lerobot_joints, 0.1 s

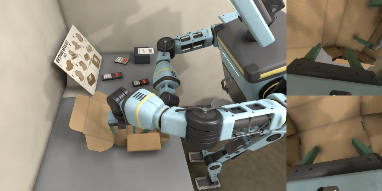R joints 103 4 -105 92 -139 79 100, 531 45 18, 58 -1 -81, -1 -100 0, 109. L joints 122 17 -111 63 -76 77 -47, 623 140 104, 0 1 -100, -100 -1 0, 82. Torso joints 418. Base. Camera 567 600 801, -5 -69 -72, -100 7 0
{"right_j1.pos": 103.3, "right_j2.pos": 4.4, "right_j3.pos": -104.9, "right_j4.pos": 91.7, "right_j5.pos": -139.3, "right_j6.pos": 78.6, "right_j7.pos": 99.7, "right_grip.pos": 99, "left_j1.pos": 121.8, "left_j2.pos": 17.0, "left_j3.pos": -110.7, "left_j4.pos": 62.7, "left_j5.pos": -75.6, "left_j6.pos": 76.7, "left_j7.pos": -46.8, "left_grip.pos": 74, "t1.pos": 418.4, "forward.pos": 0.0, "left.pos": 0.0, "turn_left.pos": 0.0}

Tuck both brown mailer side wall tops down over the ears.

{"right_j1.pos": 102.7, "right_j2.pos": 3.7, "right_j3.pos": -105.3, "right_j4.pos": 90.2, "right_j5.pos": -138.7, "right_j6.pos": 78.1, "right_j7.pos": 98.9, "right_grip.pos": 100, "left_j1.pos": 121.2, "left_j2.pos": 19.6, "left_j3.pos": -111.6, "left_j4.pos": 63.7, "left_j5.pos": -76.0, "left_j6.pos": 75.4, "left_j7.pos": -48.4, "left_grip.pos": 74, "t1.pos": 418.4, "forward.pos": 0.1, "left.pos": -0.1, "turn_left.pos": 0.0}
